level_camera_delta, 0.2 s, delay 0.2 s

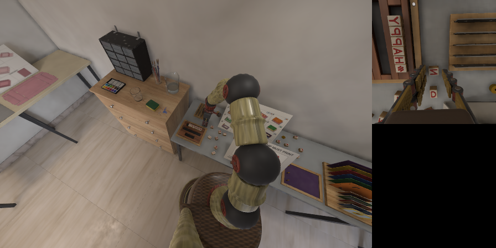R 172 912 549, 0 100 0, 42 0 91, 38. Base. Camera 957, 0 86 50, 100 0 0

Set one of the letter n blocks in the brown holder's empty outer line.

R499512500500500500482 B500500500
